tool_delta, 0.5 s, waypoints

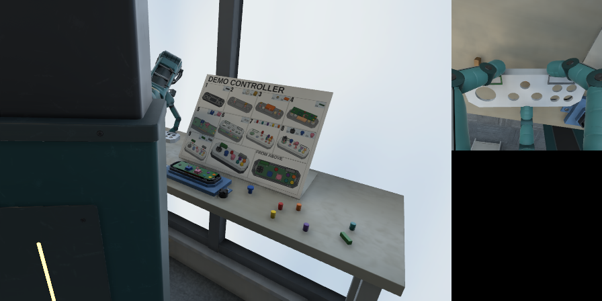R -211 308 879, 0 100 1, 65 0 -76, 67, tips 0 -38 151, 32 18 149, -44 25 152. Base. Camera 376, 2 38 92, 100 -6 0

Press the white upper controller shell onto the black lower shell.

R488700490499500521485t500506499i488493496m519489497
